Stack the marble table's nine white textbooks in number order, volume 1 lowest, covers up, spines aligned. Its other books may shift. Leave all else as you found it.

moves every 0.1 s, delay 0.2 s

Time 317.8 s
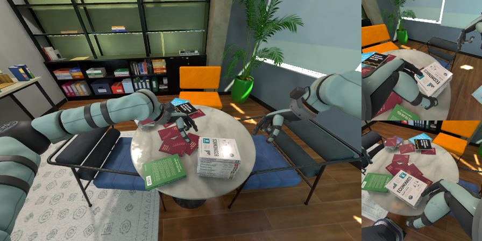C538 R563576323448576462499545590041t513503604i513575605m505537563e620547254 L505579330556573461457485411041t513497604i513424606m505463562e401552301 E509529

L498500502 B525516519
B535523527
B543528533
B548532537
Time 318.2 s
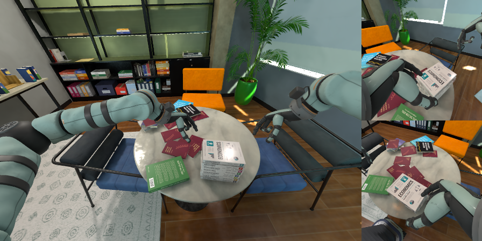C537 R562575325448577462499544590041t513503604i513575605m505537563e618548258 L505578332555574462457486411041t513497604i513424606m505463562e399553304 E509529

B549534539
B547532537
B543528532
B535522526
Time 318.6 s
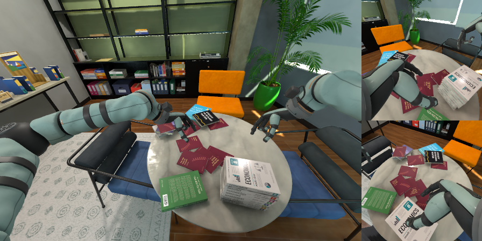C537 R560576326448577462499544590041t513503604i513575605m505537563e614548261 L502578333555574462457486411041t513497604i513424606m505463562e396554305 E509529

B525515519
B513507510
hold
hold
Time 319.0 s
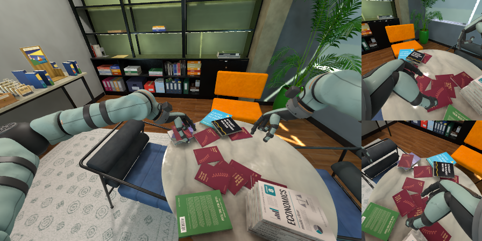C538 R561576325449577462500545590041t513503604i513575605m505537563e618548257 L504579332556573461457486411041t513497604i513424606m505463562e399554302 E509529

hold
hold
hold
hold
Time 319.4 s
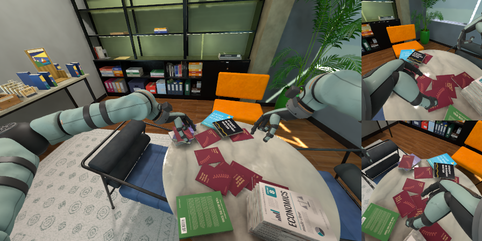C537 R561575326448577462499544590041t513503604i513575605m505537563e616548261 L503578333556574462457486411041t513497604i513424606m505463562e397554305 E509529

hold
hold
hold
hold
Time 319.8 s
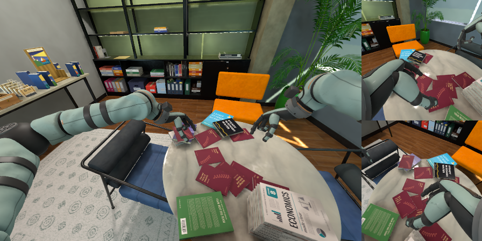C537 R561576326448577462499544590041t513503604i513575605m505537563e616548260 L503579333556573461457486411041t513497604i513424606m505463562e398554304 E509529

E492505
E468519
E436539
E409555
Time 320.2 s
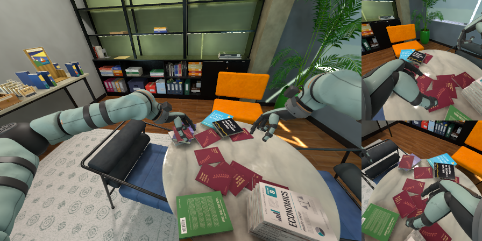C538 R560576327449577462499544590041t513503604i513575605m505537563e616548261 L502578333556573462457486411041t513497604i513424606m505463562e397554303 E508529

E398562
E408556
E436539
hold
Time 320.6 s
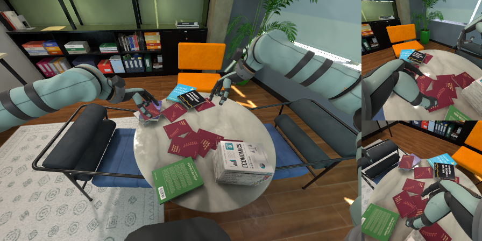C549 R523571344464577447470544584041t513503604i513575605m505537563e598543300 L467574332565573482489486402041t513497604i513424606m505463562e377550269 E489541

hold
hold
hold
hold
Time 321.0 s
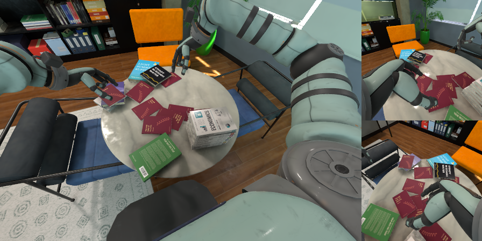C556 R497569349476577440452544576041t513503604i513575605m505537563e580541323 L445572325568573497510486402041t513497604i513424606m505463562e371547245 E477549

hold
L495504505500498500500
L491509509501494500500
L486515515502490500500
L481520521503487499500
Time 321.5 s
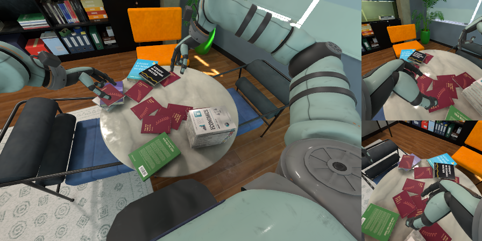C557 R497569349476577440452544576041t513503604i513575605m505537563e579541323 L444572326568573498512486402041t513497604i513424606m505463562e371547244 E476549

L478524525503484499500
L477526527503483500500
L477527527503483500500
L477527527504482500500
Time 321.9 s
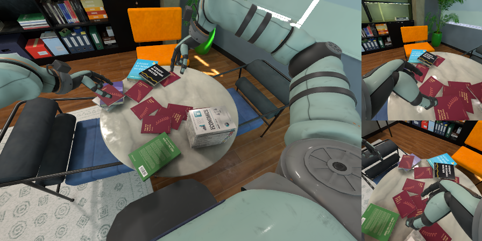C557 R497569349476577440452544576041t513503604i513575605m505537563e579541323 L437580334567573513530489405041t513497604i513424606m505463562e371552245 E476549

L477527528504482500500
L477527528503482500500
L477527527503482500500
L477527528504482500500
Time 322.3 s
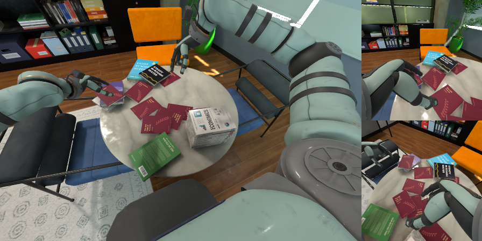C557 R497569349476577440452544576041t513503604i513575605m505537563e579541323 L427592347561571534554494416041t513497604i513424606m505463562e374561248 E476549

L477528528504481500500
L477527528504481500500
L477527528504482500500
L478528527503482500500e530517520
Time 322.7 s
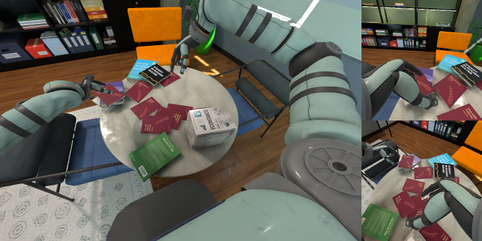C557 R497569349476577440452544576041t513503604i513575605m505537563e579541323 L417603359550569552574497433041t513497604i513424606m505463562e382572253 E476549

L480526526503483500500e532512522
L482523524503484500500e533509522
L486518518502488500500
L490512512501492500500
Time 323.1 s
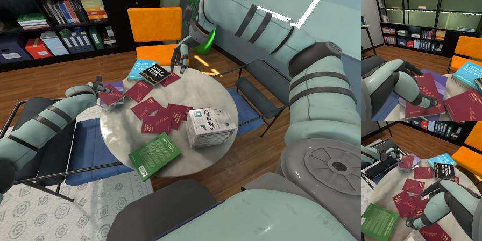C557 R497569349476577440452544576041t513503604i513575605m505537563e579541323 L408615371535566567589499454041t513497604i513424606m505463562e393579260 E476549

L494506507
hold
hold
hold
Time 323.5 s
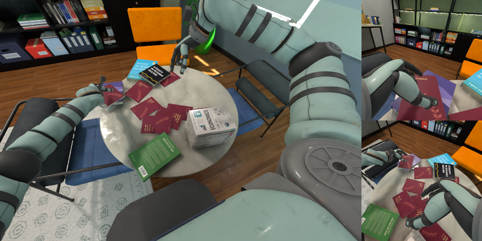C557 R497569349476577440452544576041t513503604i513575605m505537563e579541323 L403620377527564572594500466041t513497604i513424606m505463562e402580266 E476549

L499502501
L498503502
L497504503
L498503503
hold
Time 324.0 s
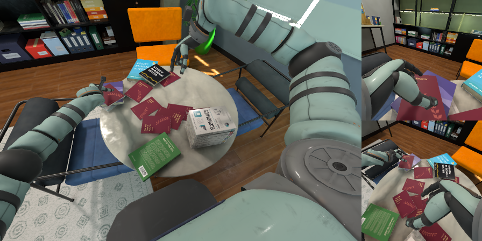C557 R497569349476577440452544576041t513503604i513575605m505537563e579541323 L403620377526564572594500466041t513497604i513424606m505463562e402580266 E476549

hold
L498508501
L498515501
L499520501
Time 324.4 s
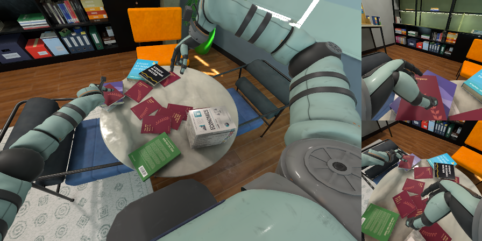C557 R497569349476577440452544576041t513503604i513575605m505537563e579541323 L403620378526564572594500466041t513497604i513424606m505463562e403580266 E476549

L499524501
L499521501
L499515502
L498510502
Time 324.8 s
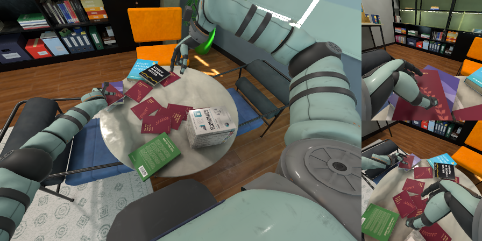C557 R497569349476577440452544576041t513503604i513575605m505537563e579541323 L403628378526564572594500466041t513497604i513424606m505463562e407583267 E476549

L498510501500499500500
L498511502t497500500
L498511503t495500500
Lt494500500
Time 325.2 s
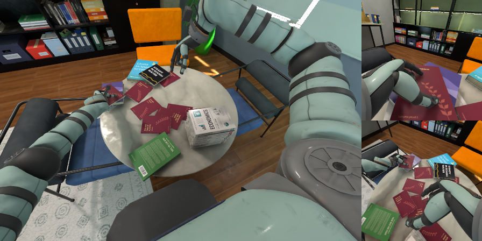C556 R497569350476577440452544576041t513503604i513575605m505537563e578541324 L403631378526564573594501466041t516497604i515424606m505463562e410583269 E476549

Lt492500500i496501499
hold
Lt491500500i495501499
L498510502t490500500
L498509499499501500500t489499500i494501500
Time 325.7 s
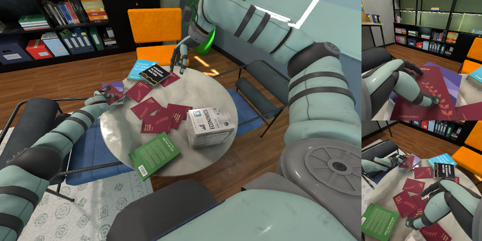C556 R496569350476577440452544576041t513503604i513575605m505537563e578541324 L403632379526563573594501466041t517497604i516424605m505463562e410583270 E476549

L498509495498503500500t488499499i494502500
L497508488498505500500t487501499i494503500
L498508481499507499500t486501499i493504500e472507478
L498509478499509499500t486502499i493505500e471505476
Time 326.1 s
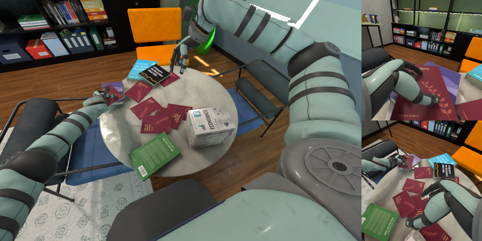C557 R496569350476577440452544576041t513503604i513575605m505537563e578541324 L403631376528564572593501463040t517495605i515422605m505463562e407584267 E476549

L498510476498510500500t487502499e473504476
L498510475498510500500t486501498e474503476
L499510476498510499500t495496500i499507501e477500477
L499511477498509499500t498487499i501515500m500500498e480499479
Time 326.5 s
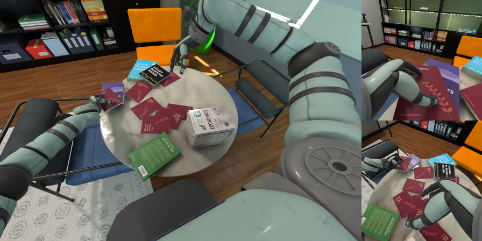C556 R496569350476577440452544576041t513503604i513575605m505537563e578541324 L403631367537563568587501451041t515496605i512423605m505463562e394586258 E476549

L499511479498509500500t499480499i501523499m500500497
L499509484498507500500t498482498i500522498
L499508489498504499500t496493499i498513499m500500497
Lt498504501i498501500
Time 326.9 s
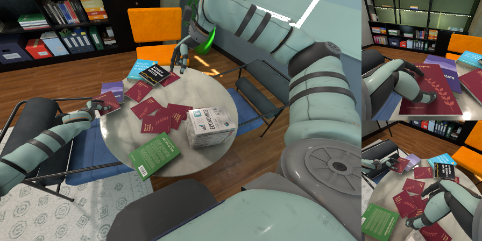C557 R497569350476577440452544576041t513503604i513575605m505537563e579541324 L404631357545564562580502440024t517484605i516431606m505463560e385585248 E476549

L499504500499501499500t498513501i497486501m500500504
Lt499516500i497476500m500500504
Lt499513500i496475499m500500504
Li497479498
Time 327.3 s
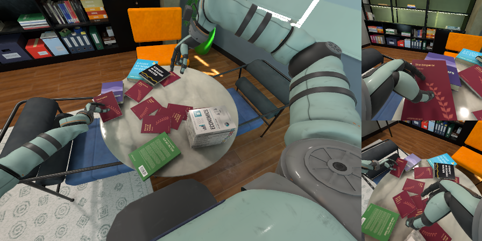C557 R497569349476577440452544576041t513503604i513575605m505537563e579541323 L404632354547564561578501438023t513487605i515438605m505463560e383584246 E476549

Li497488497
Li497495498
Li497500500
Lt500498500i499504501
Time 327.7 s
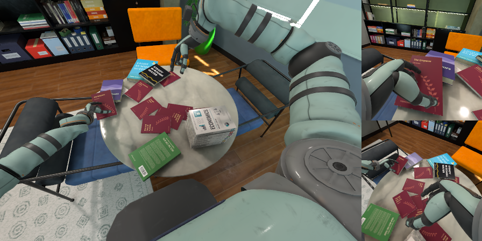C557 R497569349476577440452544576041t513503604i513575605m505537563e579541323 L404633354547564561578501438045t512497605i513415604m505463563e383584245 E476549

L501502499497500498500i500510502
L503502498494501495500t501484500i502524502m500500498
L505502495490501493500t502469495i503537497m500500497
L506501492487501491500t504458487i505544487
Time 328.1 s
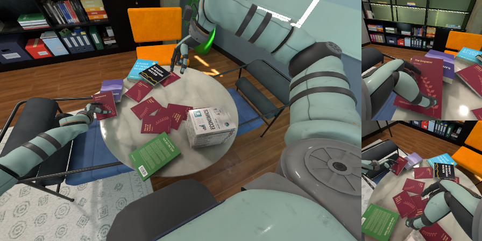C557 R497569349476577440452544576041t513503604i513575605m505537563e579541323 L405633354549565559578498438041t512495605i512420605m505463563e383584246 E476549

L506500491487501490500t499512500i499489500m500500501
L506501490488501491500
L506504491491501494500t498528504e497485506
L506507493495501497500m500500501
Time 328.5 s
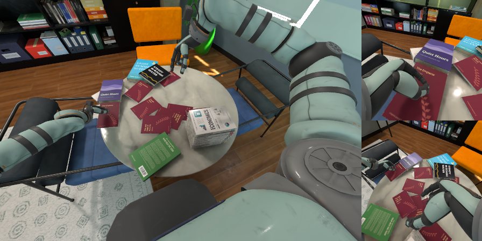C557 R497569349476577440452544576041t513503604i513575605m505537563e579541323 L408633349558567547576477439008t514475603i513445604m505463561e380575248 E476549

L505509496
L503509497
L500509499
L499510500499500499500
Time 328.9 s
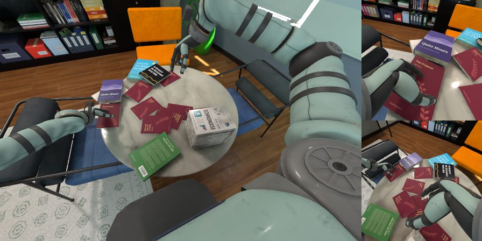C557 R497569349476577440452544576041t513503604i513575605m505537563e579541323 L411635346561567542574470440036t512494604i513428606m505463562e379572249 E476549

L499511501i498497499
L499511501i497496499
L500511501i496494499
L500510501i495493500
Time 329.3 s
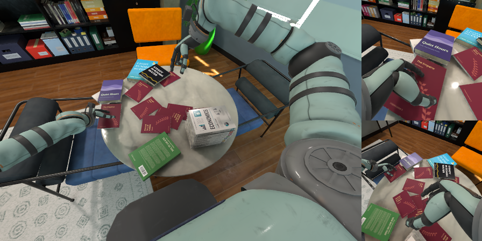C556 R497569350476577440452544576041t513503604i513575605m505537563e579541324 L411636346561567543575471440035t512495604i516431605m505463562e379573249 E476549

Li494492500
Li494491500
Li493490499
L501510499i493489499
L502511496i494488499
L504512493i493489499
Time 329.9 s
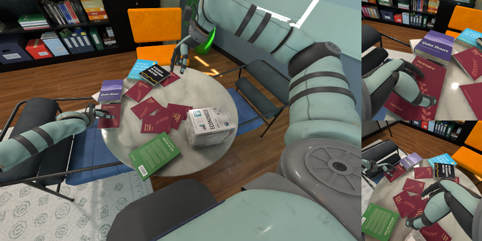C556 R497569350476577440452544576041t513503604i513575605m505537563e578541324 L411636347560567543575471440035t512495604i515431605m505463562e379574249 E476549

L505513490i491490498
L506515488496501498500
L506517488496502497500i489495498
L507518485495502497500i488498499
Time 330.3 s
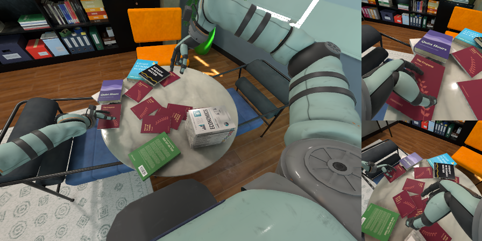C556 R497569350476577440452544576041t513503604i513575605m505537563e578541324 L413636344560567544575472440039t512495604i517423606m505463562e378575247 E476549

L508518482494502496500i487500499
L511510480495503495500i494503499e495498493
L514511475495503496500i494506499e495498491
L515510474494503496500i494505499e495500490
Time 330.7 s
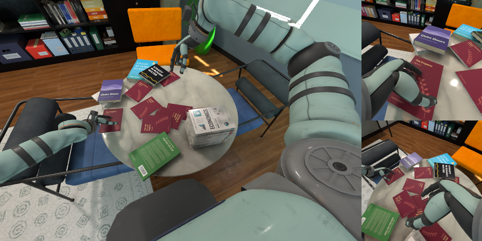C557 R497569350476577440452544576041t513503604i513575605m505537563e578541324 L416638337562567541572470438041t512495604i513419605m505463562e376577243 E476549

L514509474494504495500i494502499e495500489
L514508474495504495500i494499500e496500489
L514508474495504496500
L514507474495504496500i495493500
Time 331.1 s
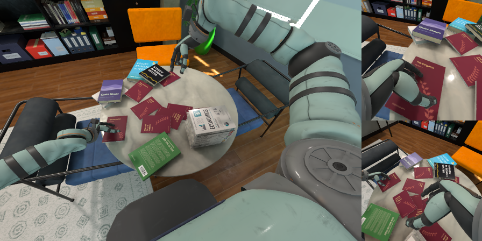C557 R497569350476577440452544576041t513503604i513575605m505537563e579541324 L423638326566566535568466435035t512495604i513430605m505463562e373576237 E476549

L514507475496504496500i495490499
L511505480497503497500i495488499
L507502486497502498500i496486499
L503497493i496486499
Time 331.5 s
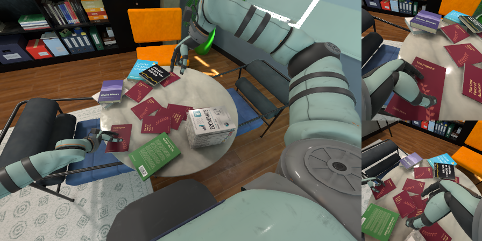C556 R497569350476577440452544576041t513503604i513575605m505537563e579541324 L429638315571565529563461433033t512495604i512434605m505463562e371576231 E476549

L499492499i497488499
L496482506
L494473511i502502500e496478512
L494474511i503507501
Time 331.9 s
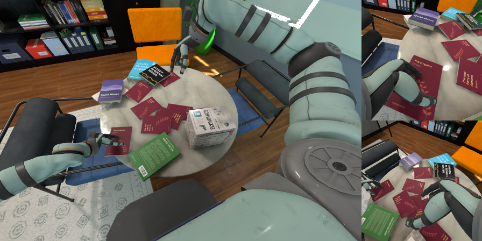C557 R497569350476577440452544576041t513503604i513575605m505537563e579541323 L432636311572564526562459433040t512495604i510421605m505463562e370574229 E476549

L495480509i503507501
L496489506
hold
hold
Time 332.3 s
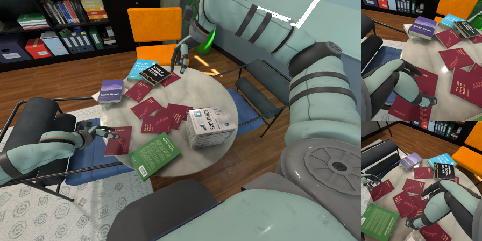C557 R497569349476577440452544576041t513503604i513575605m505537563e579541323 L430625315572564526561458433038t512495604i512425605m505463562e368565232 E476549

hold
R498501501500501500500 L495501506t500502500i500498500
R498502501500502500500 L490499513500498499500
R497502502500503500500 L483498522500496499500
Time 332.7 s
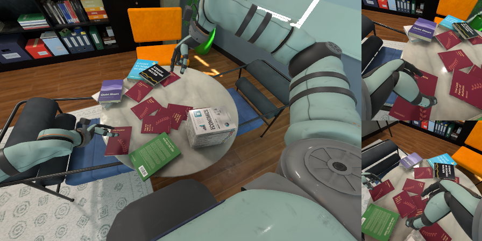C557 R497569349476577440452544576041t513503604i513575605m505537563e579541323 L429624315572564526561458433038t512495604i512426606m505463562e368565232 E476549

R496503503500505500500 L477497530500495500500
R496503503500506500500 L473497535500494500500
R497503502500506500500 L472497538500494500500
R497503502500506500500 L471496539500493500500
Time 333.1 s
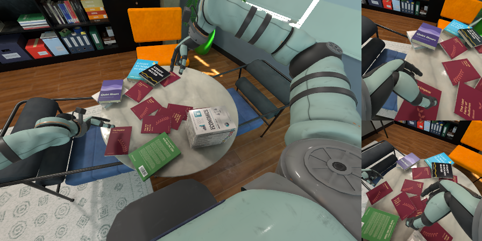C557 R496570350472577442457544579041t513503604i513575605m505537563e580541323 L422622326571564530565458437040t512497604i512424606m505463562e369563236 E476549

R496503503499506500500 L471496539500493500500e511494524
R496503503500506499500 L471496539500493500500
R496503502500506500500 L471496539500493500500
R496503502500506500500 L471496539500493500500
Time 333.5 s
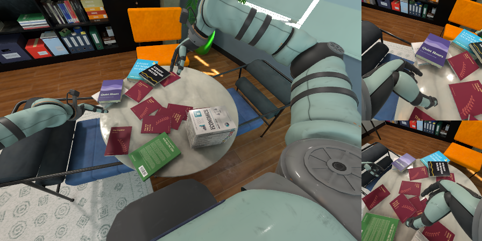C557 R495570351467577445464544582041t513503604i513575605m505537563e580541322 L410620343568563537571457443040t512497604i512424606m505463562e373561245 E476549

R497503502500506500500 L471496539501493501500
R497502502500504500500 L472497538501493501500
R497501501500502500500 L475497535500494500500
L480499527500495500500
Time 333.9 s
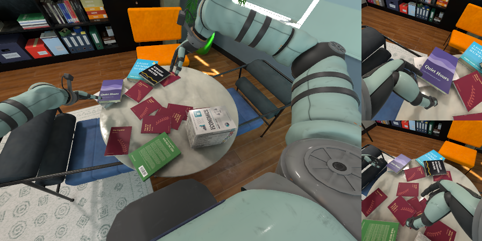C557 R494572351462577448472544585041t513503604i513575605m505537563e581541322 L398617360564563544576458450040t512497604i512424606m505463562e381562256 E476549

L486501519500496501500
L492501511
hold
hold
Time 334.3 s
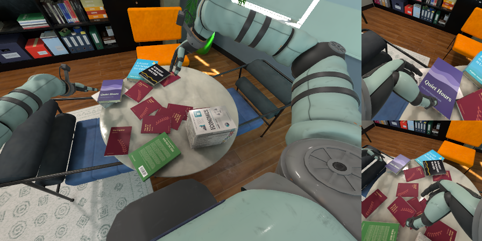C557 R494572351462577449473544586041t513503604i513575605m505537563e581540322 L391616370561563548579458455040t512497604i512424606m505463562e393565266 E476549

hold
hold
R498501502
R498502503
R497502503
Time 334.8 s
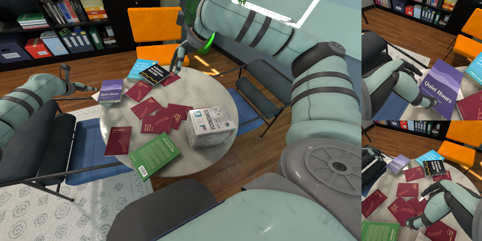C557 R494572351462577449473544586041t513503604i513575605m505537563e581541322 L391616370561563548579458455040t512497604i512424606m505463562e394565267 E476549

hold
hold
L497501502
hold
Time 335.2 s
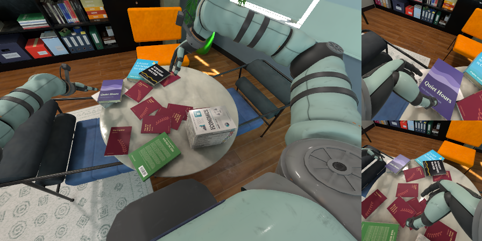C557 R493572352462577449473544586041t513503604i513575605m505537563e580541322 L391616370561563548579458455040t512497604i512424606m505463562e394565267 E476549

L498501502
R498500501e507502497 L498500502e491498498
Re508505498 Le486499498
R498499501e508507499 Le485501498
Re508507499 L498499503e485500497
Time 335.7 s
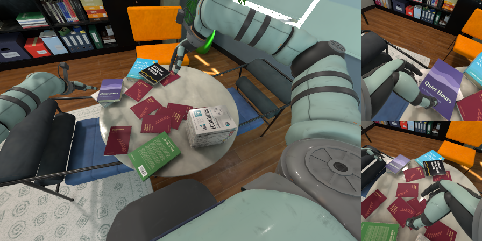C557 R494570351462577449473544586041t513503604i513575605m505537563e580539322 L391614369561563548579458455040t512497604i512424606m505463562e392563266 E476549

Re507508499 Le485501497
Re507509500 L498499501e484502498
R499499500e507511500 L498499501e484504498
Re506513501 Le485505499
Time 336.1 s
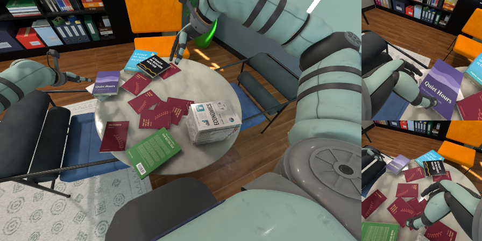C559 R496562347462577449473544586041t513503604i513575605m505537563e582535319 L393606365561563548579458455040t512497604i512424606m505463562e388557261 E476549

Re506513501 Le485506499
Re505514502 L499500501e486507499
Re504514502 Le487508500
Re504515502 Le488508501
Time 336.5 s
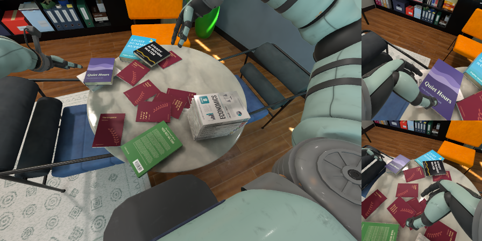C562 R499550341462577449473544586041t513503604i513575605m505537563e585529315 L396594360561563548579458455040t512497604i512424606m505463562e383549255 E476549

Re503516502 Le489509501
R498500501e503515502 Le491509502
Re503514502 Le492509502
Re503513502 L499501501e494508503
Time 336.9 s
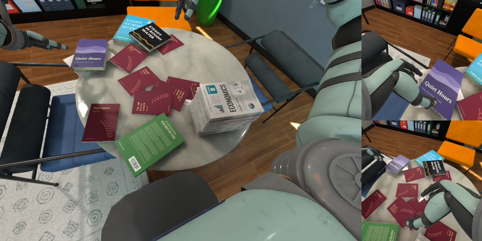C565 R502537334461577449474544586041t513503604i513575605m505537563e587522310 L400581354561563548579458455040t512497604i512424606m505463562e380541248 E476549

Re503513502 Le495508503
R498501501e503511501 L498501501e496506503
Re504510500 L499503501e498506504
L498502501e499504503
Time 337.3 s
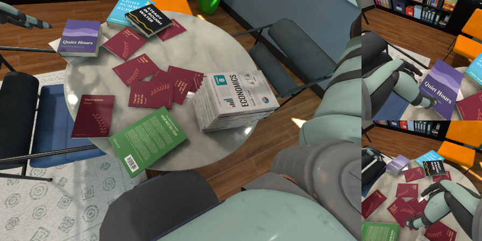C567 R505527329461577449474544586041t513503604i513575605m505537563e588517307 L403570349561563547578458454040t512497604i512424606m505463562e379535244 E476549

hold
L499503500
R498502501
hold
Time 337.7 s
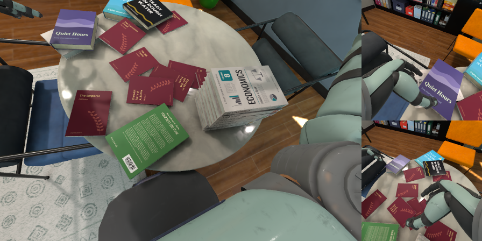C568 R506523327461577450474544586041t513503604i513575605m505537563e587516306 L404567347562563547578458454040t512497604i512424606m505463562e378534243 E476549

hold
hold
L497506507
L496510515
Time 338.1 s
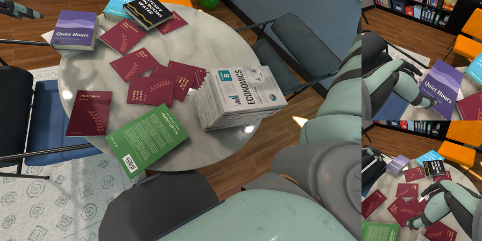C568 R506523327461577449474544586041t513503604i513575605m505537563e587517306 L404567347562563547578458454040t512497604i512424606m505463562e378534243 E476549

L494515524500500499500
L492519531
L492521530
L494522525500500500500
